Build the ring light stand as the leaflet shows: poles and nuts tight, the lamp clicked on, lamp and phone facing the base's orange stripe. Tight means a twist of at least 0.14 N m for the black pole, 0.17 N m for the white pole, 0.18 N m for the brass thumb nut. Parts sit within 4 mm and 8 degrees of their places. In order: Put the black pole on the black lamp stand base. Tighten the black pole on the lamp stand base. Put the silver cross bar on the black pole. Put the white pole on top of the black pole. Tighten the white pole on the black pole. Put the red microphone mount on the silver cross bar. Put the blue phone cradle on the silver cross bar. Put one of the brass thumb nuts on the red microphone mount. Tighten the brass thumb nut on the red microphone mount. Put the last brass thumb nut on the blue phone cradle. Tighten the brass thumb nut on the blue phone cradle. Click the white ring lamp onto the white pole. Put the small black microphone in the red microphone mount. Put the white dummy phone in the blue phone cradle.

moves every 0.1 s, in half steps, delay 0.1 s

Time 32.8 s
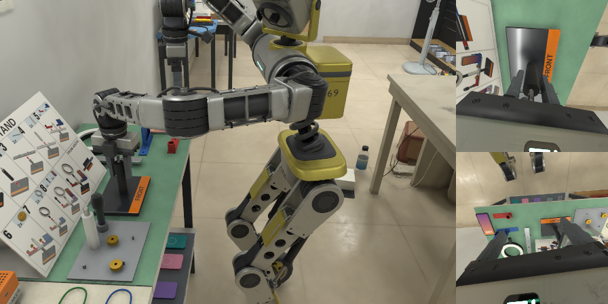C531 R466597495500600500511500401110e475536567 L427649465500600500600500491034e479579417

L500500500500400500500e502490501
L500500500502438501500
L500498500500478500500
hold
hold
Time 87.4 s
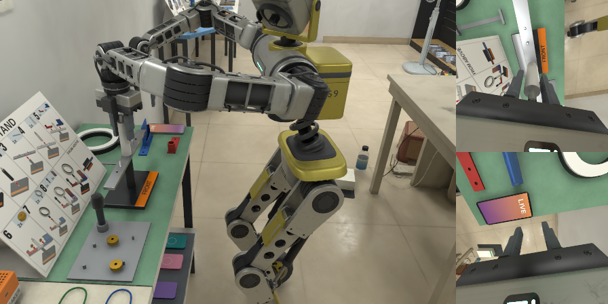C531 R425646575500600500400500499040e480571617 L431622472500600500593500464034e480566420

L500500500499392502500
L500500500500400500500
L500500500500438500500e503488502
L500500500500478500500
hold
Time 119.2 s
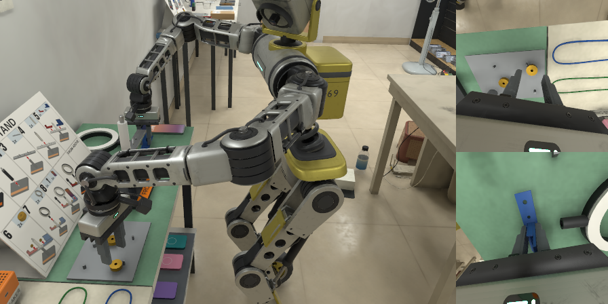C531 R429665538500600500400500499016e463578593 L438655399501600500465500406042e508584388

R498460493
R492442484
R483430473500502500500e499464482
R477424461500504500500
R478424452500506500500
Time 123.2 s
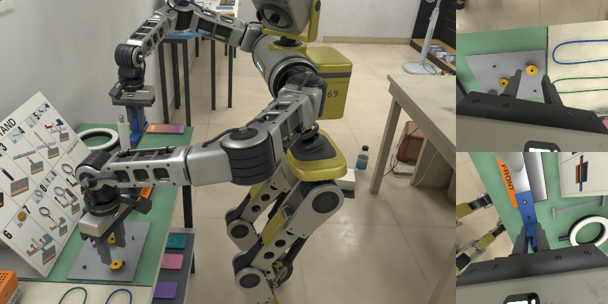C531 R433632500499600498400500508016e460562566 L438655399501600500465500406042e508584388

R501510498
R500510500
R500500500
hold
hold
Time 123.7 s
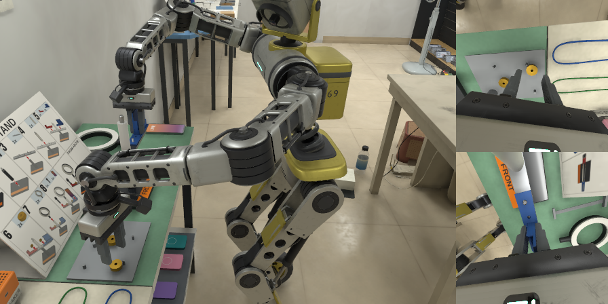C531 R433633500499600498400500508016e460563566 L438655399501600500465500406042e508584388

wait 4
R500502500
R500504500
R500508500
R500508500
R500508500
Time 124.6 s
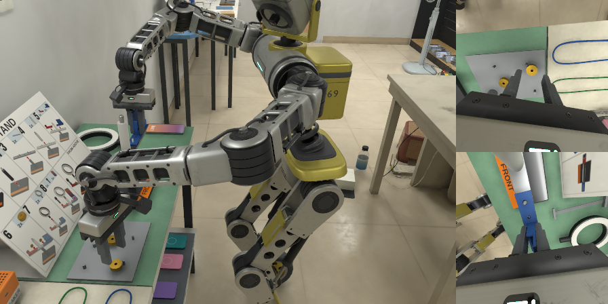C531 R433634500499600498400500508016e460563566 L438655399501600500465500406042e508584388

R500508500
R498510499
hold
R500500500500500500500
hold
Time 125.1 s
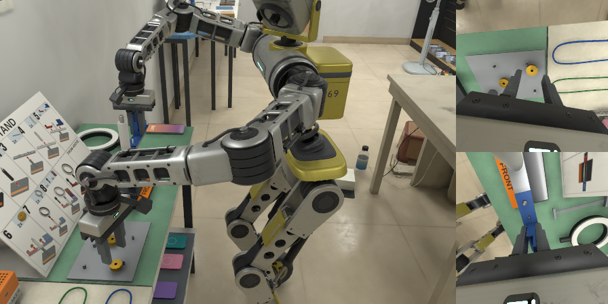C531 R433635500500600499400500508016e460563565 L439655399501600500465500406042e508584388

hold
hold
hold
hold
R500502500498500499524
hold
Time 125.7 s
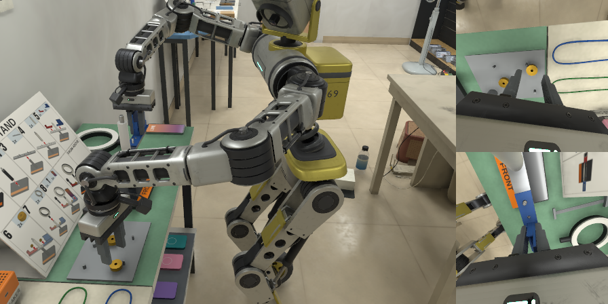C531 R433634500500600499400500508016e460563565 L438655399501600500465500406042e508584388

hold
hold
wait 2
R498486499 L500510500
R498470499 L499520502
R500450500 L497532500
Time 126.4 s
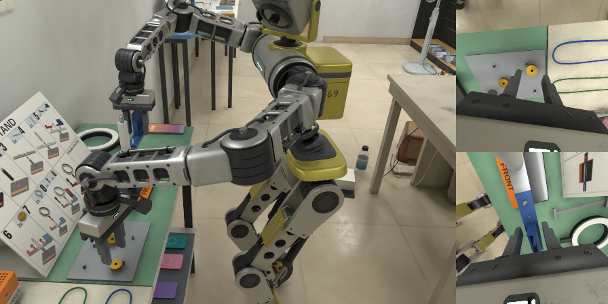C531 R433634500500600498400500508040e460563566 L438655399501600500466500406042e508585388

R500436503 L498542499
R495432511500506500500 L500536500
R486438522500514497500 L500524500
R472452544501528496500
R462466562502540491500 L500504500500500500460
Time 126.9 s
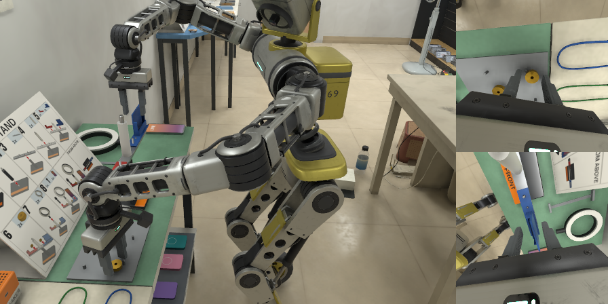C531 R432618502501600498401501513040e462556568 L438664399501600500465500406042e506588389

R456492570503550490500 L500502500500500500460
R455522568504558491500 L500502500500500500460
R461554560505564489500 L500500497500500500471
R469574552507568488500e490532510 L500500497
R474586545509570487500e489536502
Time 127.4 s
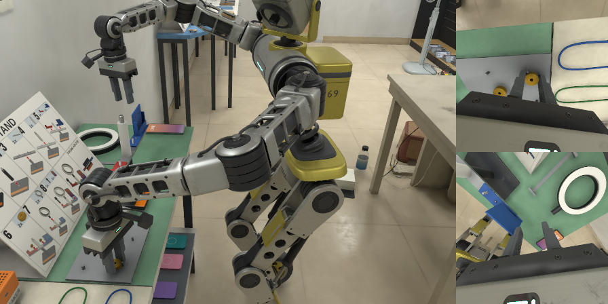C531 R421619520509600499420508559040e462559575 L438665399501600500465501406026e506588389

R474588543511568488500
R474586543511566488500 L500500500
R476582542513564489500
R478580541513562489500
R478576536512558491500
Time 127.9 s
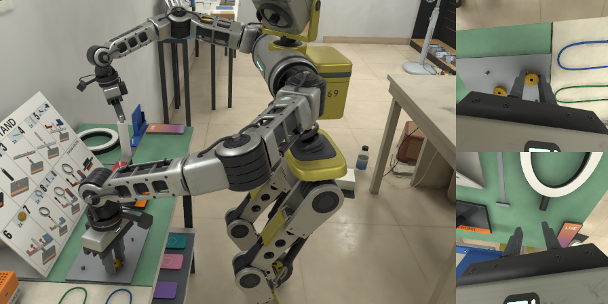C531 R414640531519598499467508594040e459572574 L438664399501600500466500406026e506588389

R484556528510544493500
R490534517505526496500
R494514508503512500500
R498504503
hold
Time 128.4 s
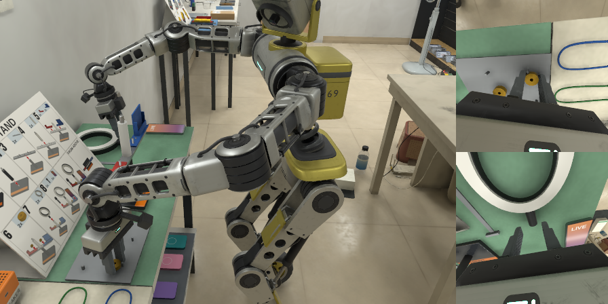C531 R410655538526597498508500600040e457582571 L438665399501600500465500406026e506588389

hold
L500488500
L500474500
L498452506499502502500
L493436517500506500500
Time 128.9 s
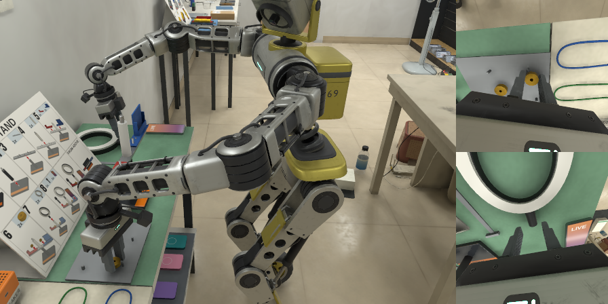C531 R410656538525597498508500600040e457582571 L438662399501600500465500406026e506587389

L486426537500512500500
L478424553500520500500e477466515
L475422561500522500500
L473422567501524498500
L474426565500524500500
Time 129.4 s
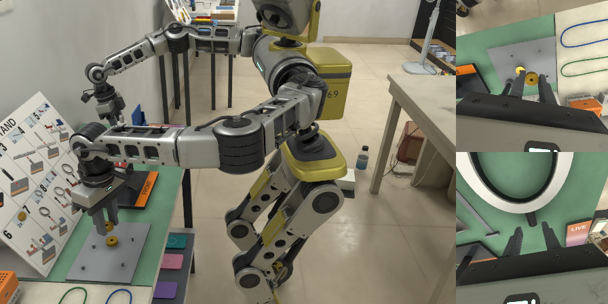C531 R410656538525597498508500600040e457582571 L434642409500600500453500412026e503580391

L475430564500522500500
L476432567500522500500
L478436573500522500500
L485456581498522499500e462472542
L490476587500520500500e466480540
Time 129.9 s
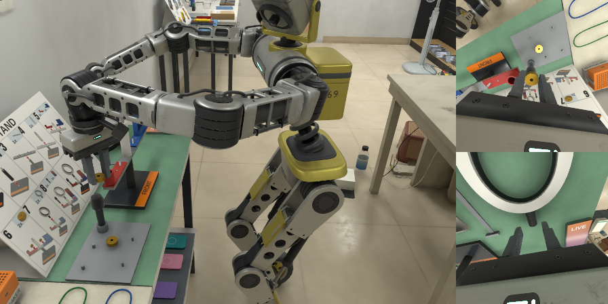C531 R410655538525597498508500600040e457582571 L427623428500600500435500424026e493573400

L492502588500520500500e466494540
L492518581500520500500e467506538
L493522560501516498500e476508529
L496516536501510498500
L498508516502506501500
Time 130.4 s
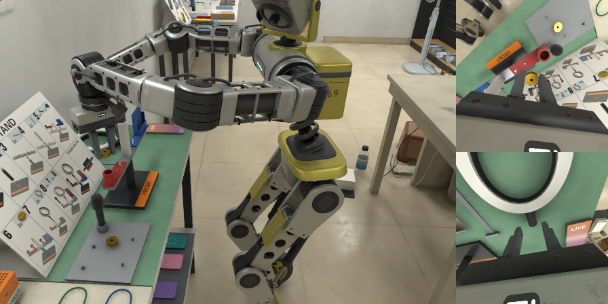C531 R410656538525597498508500600040e457582571 L425623450501600499422500437026e484571411

L499502504
hold
hold
hold
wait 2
L507504508
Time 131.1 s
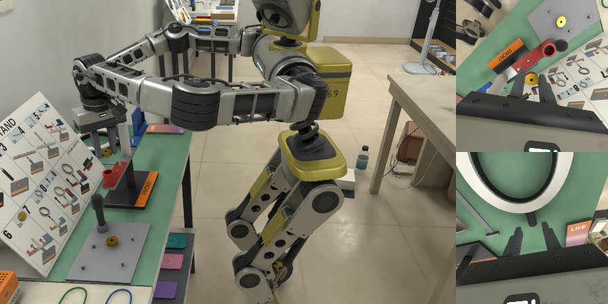C531 R410655538525597498508500600040e457582571 L424624452500600500420500439026e484572411

L517510515
L523518519
L526520522
L520518517
L511512508
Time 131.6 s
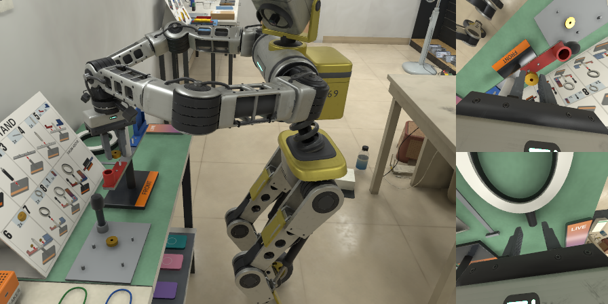C531 R410655538525597498508500600040e457582571 L429628456500600500420500439026e484573410

L503506502
hold
L500500500
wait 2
L500502500
L500506500
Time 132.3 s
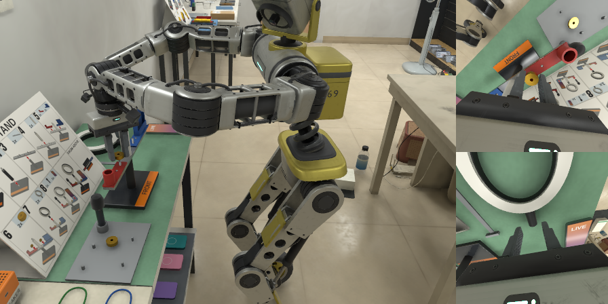C531 R410655538525597498508500600040e457582571 L430629457500600500421500439026e484574410

L500508500
L500510500
L500510500
L500510500
L500510500
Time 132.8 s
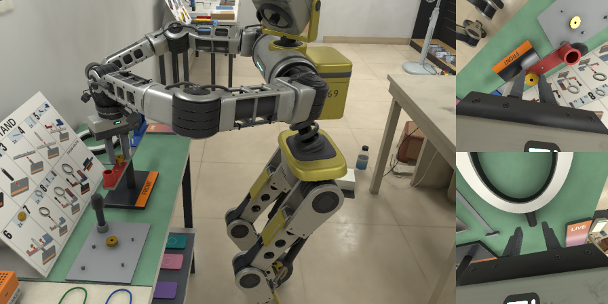C531 R410655538525597498508500600040e457582571 L430632457501600500420500439026e484575410

L500510500
L500508500
L500508500
hold
L500500500
hold
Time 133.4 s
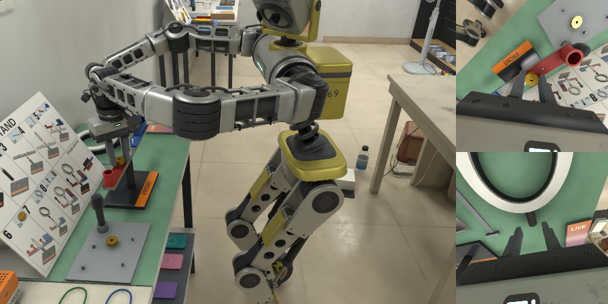C531 R410655538525597498508500600040e457582571 L430633457501600500421500439026e484576410

hold
hold
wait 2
L500500500500542500506
L500500500500586500500
L500500500500602500500
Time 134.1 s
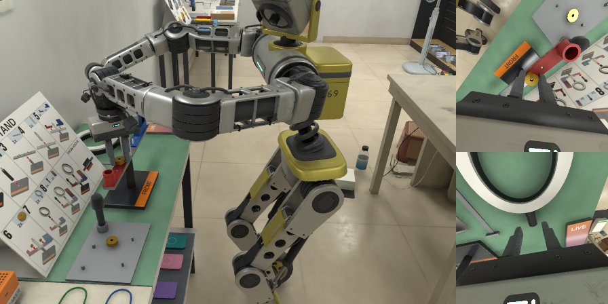C531 R410656538525597498508500600040e457582571 L430633457501600500409500458027e484576410

L500500500500602500500e500500500
L503500500500602500500
L503500500499602502500
L503500500500604500500e501500498
L503500500500596500500
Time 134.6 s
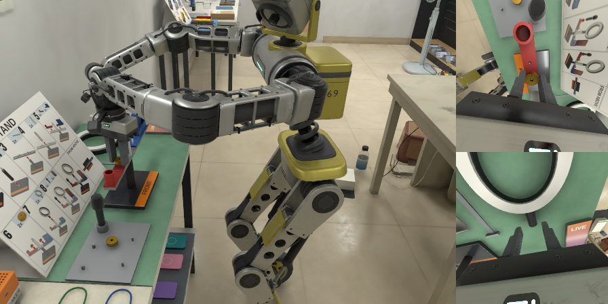C531 R410656538525597498508500600040e457581571 L430633457499600499414500551027e484577409

L503500500500560500500
L504500498500516500510
L504498498501458498506
L503498500501412498500
L499498502500394500500e496494505
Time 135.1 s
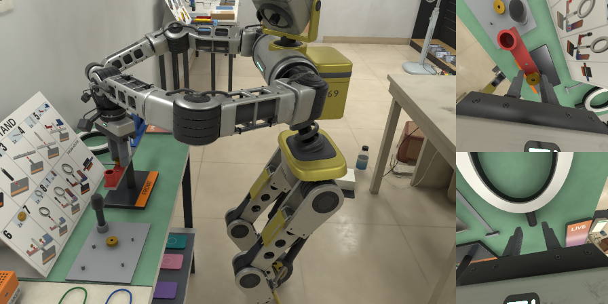C531 R410655538525597498508500600040e457582571 L430633457500600500421500562033e485577409

L499500502500392500500
L500500500500392500500e498494503
L501500498501392498500
L500498500500392500500e503490500
L500500500500398500500
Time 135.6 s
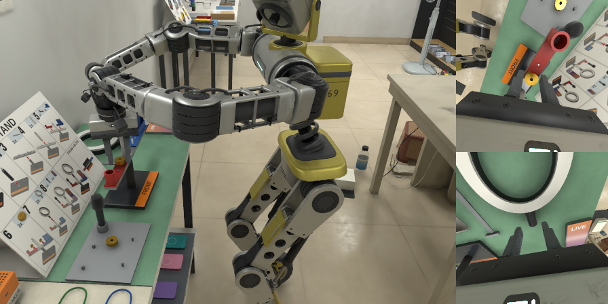C531 R410656538525597498508500600040e457581571 L430633457500600500406500465033e484576409

L499500502500436500500
L500500500500484500490
L500500500500542500500
L500500500500588500500
L501500498500606500500e502500497
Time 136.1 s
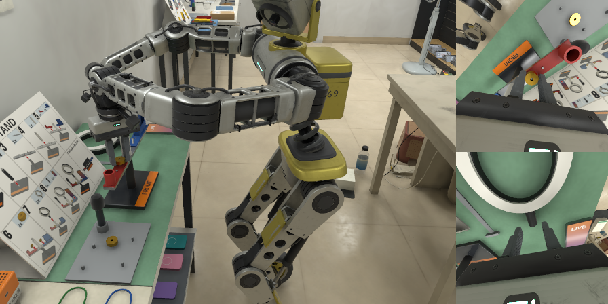C531 R410655538525597498508500600040e457582571 L430633457500600500413500451026e484576410

L501500498500608500500
L501500498500608500496
L503500500500610500500
L503500500498610499500e499500502
L503500500498600499500
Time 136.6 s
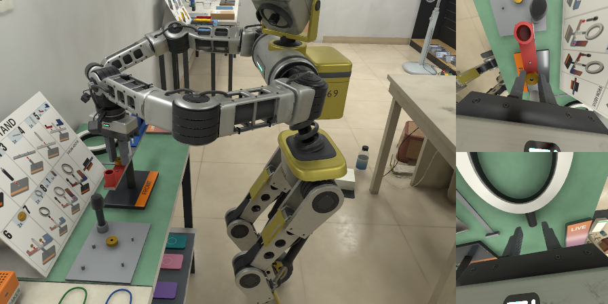C531 R410656538525597498508500600040e457581571 L430633457499600500413499550026e484577409

L504500498498564499500
L504500498500516500510
L504500498500458500507
L502500497498412499500e503492500
L500500500498394499500
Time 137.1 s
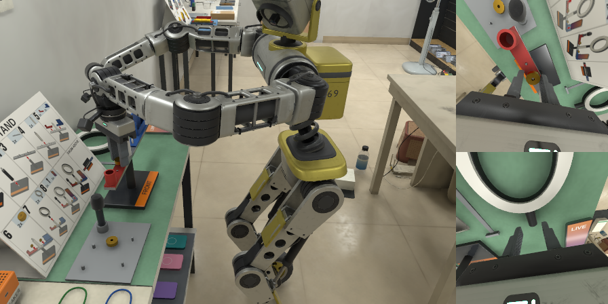C531 R410655538525597498508500600040e457582571 L430633457499600500422500562033e485578409

L500498500500392500500
L500500500502392501500e500494500
L500502500501392498500
L499500502501392498500
L500500500500398500500
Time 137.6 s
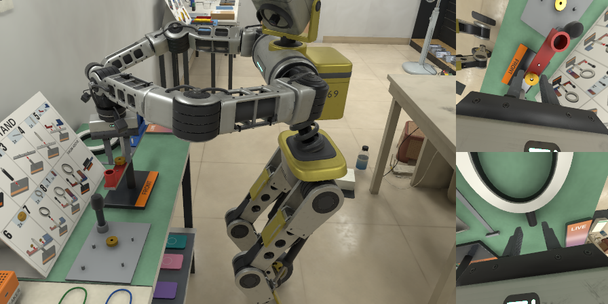C531 R410655538525597498508500600040e457582571 L430633457500600500406500465033e484576409

L500500500500436500500e499494502
L500500500500484500490
L500500500500542500500
L500500500500588500500
L500500500500606500500e500502500
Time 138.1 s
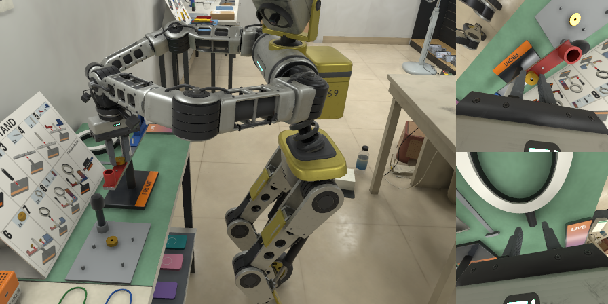C531 R410656538525597498508500600040e457581571 L430633457500600500413500451025e484576410

L501500498500608500500
L503500500500610500497
L503500500500608500500e501502498
L503500500500608500500
L503500500500602500500
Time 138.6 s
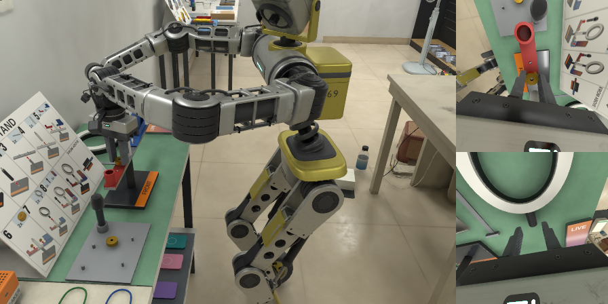C531 R410656538525597498508500600040e457582571 L430633457500600500413500549025e484577409

L503500500500564500500
L504500498500516500508
L504500498500458500500e500494500
L503500500500412500500
L500498500500394500500
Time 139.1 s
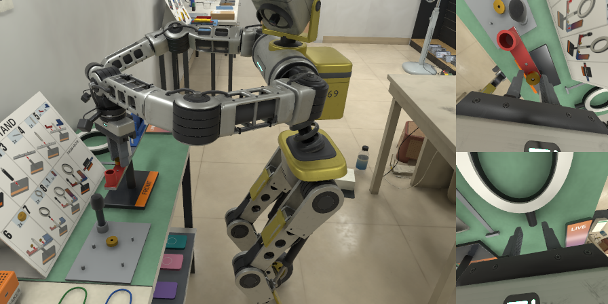C531 R410655538525597498508500600040e457582571 L430633457500600500421500562033e484577409

L500500500500392500500e498494503
L500500500500392500500
L499500502501392498500
L500500500501392498500e498496503
L500500500500398500500
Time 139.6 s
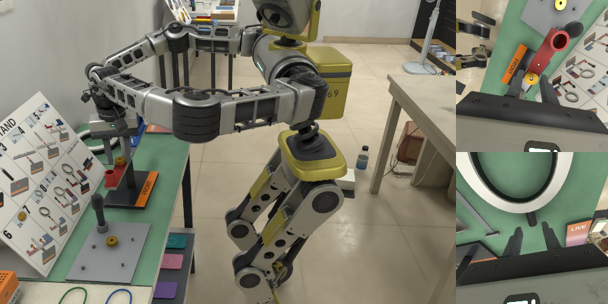C531 R410655538525597498508500600040e457581571 L430633457500600500406500465033e484577409

L500500500500438500500
L500500500500478500500
L500500500
hold
L500500500500508500489
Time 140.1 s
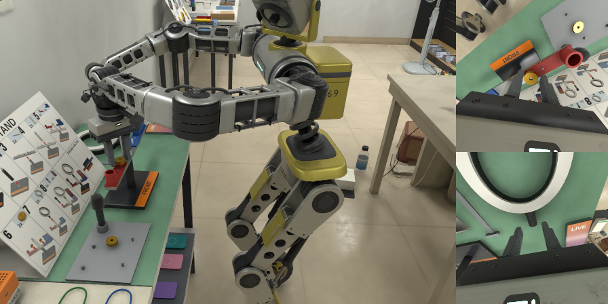C531 R410656538525597498508500600040e457581571 L430633457500600500426500432033e484576410

L500500500500546500500
L500500500500586500500e499498502
L498500499500606500500
L500500500500608500500
L501500498500608500500e501502498
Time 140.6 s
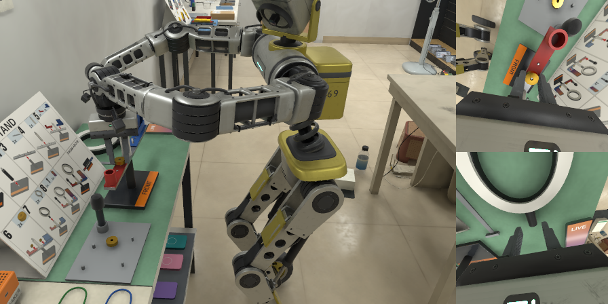C531 R410656538525597498508500600040e457582571 L430633457500600500400500490025e484576410

L501500498500608500500
L503500500500608500500
L503500500500602500500
L503500500500564500500e501500498
L504500498500516500510
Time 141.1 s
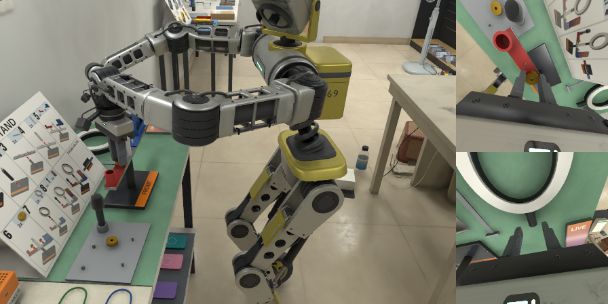C531 R410656538525597498508500600040e457582571 L430633457500600500435500576025e484578409

L504500498498458499508
L501500498500412500500
L499500502500394500500e503492500
L500500500500392500500
L500498500500392500500
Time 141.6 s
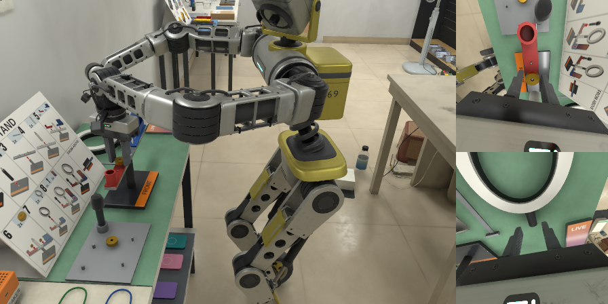C531 R410656538525597498508500600040e457582571 L430633457500600500403500526033e484577409

L500500500500392500500e499494502
L500500500500392500500
L499500502500398500500
L500500500500436500500
L500500500500484500489
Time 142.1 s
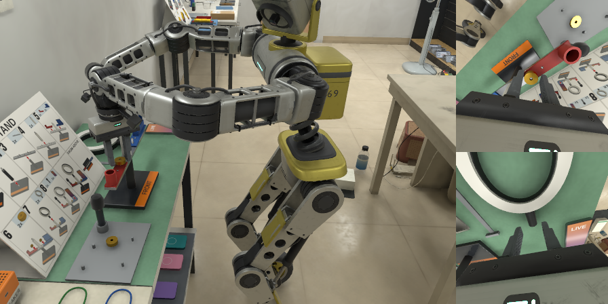C531 R410656538525597498508500600040e457582571 L430633457500600499424500435033e484576410

L500500500500542500500e500498500
L498500499500588500500
L498500499500606500500
L501500498500608500500e501502498
L501500498500608500500
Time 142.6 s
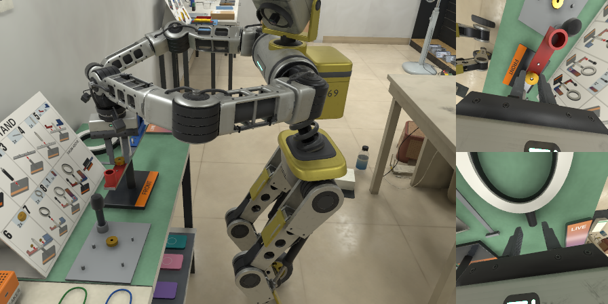C531 R410656538525597498508500600040e457581571 L430633457500600500401500490025e484577410

L501500498500610500500
L503500500500610500500e501500498
L503500500498600499500
L503500500498564499500
L504500498500516500508
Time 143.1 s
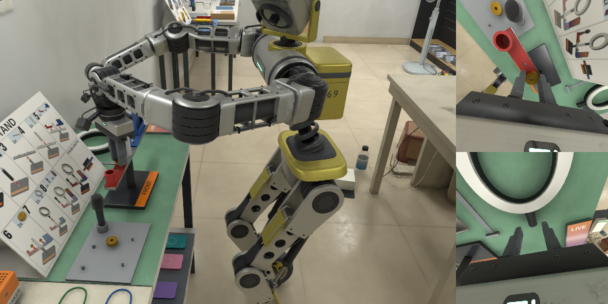C531 R410656538525597498508500600040e457582571 L430633457499600500435500576025e484577409

L504500498500458500500
L503500500500412500500
L500500500500394497500e496494505
L500500500501392498500
L499498502500392500500
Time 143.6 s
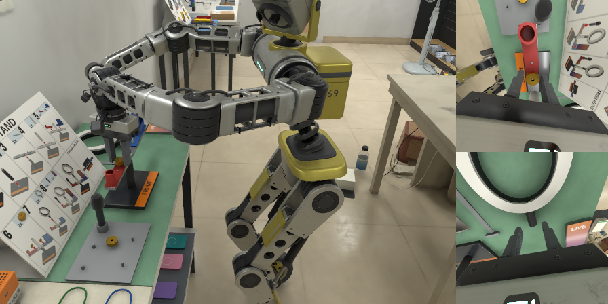C531 R410655538525597498508500600040e457581571 L430633457500600500403500526033e484577409

L500500500500392500500e502490501
L500500500500392500500
L500500500500398500500
L500500500500436500500
L500500500500484500489
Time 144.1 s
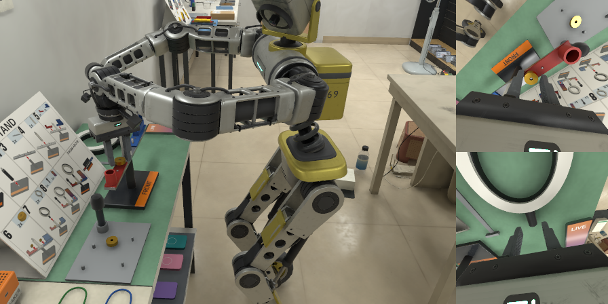C531 R410655538525597498508500600040e457582571 L430633457500600500424500435033e484576410

L500500500500542500500
L500500500500588500500e501498498
L498500499500606500500
L500500500500610500500
L500500500500610500500
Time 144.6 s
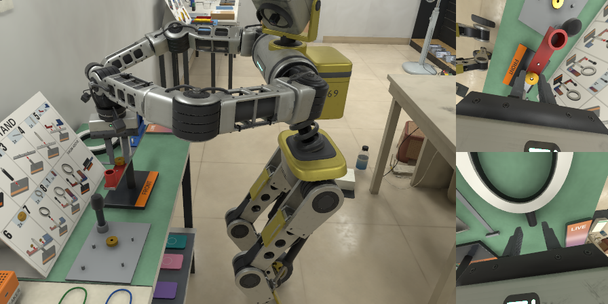C531 R410655538525597498508500600040e457581571 L430633457500600500401500490025e484576409

L501500498500608500500e501500498
L503500500498608499500
L503500500498600499500
L503500500500564500500
L504500498500516500508
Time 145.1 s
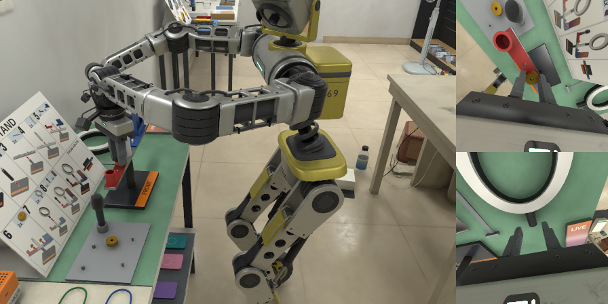C531 R410656538525597498508500600040e457582571 L430633457499600500435500576025e484577409

L504500498500458497500
L503500500501412498500e498492503
L499500502500394500500
L500500500500392500500
L500500500500392500500
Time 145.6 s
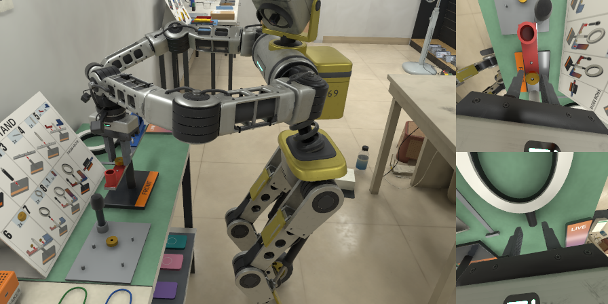C531 R410655538525597498508500600040e457581571 L430633457500600500403500526033e484577409

L500500500500392500500e499494502
L500500500500392500500
L500500500500400500500
L500500500500438500500e503492500
L500500500500478500500
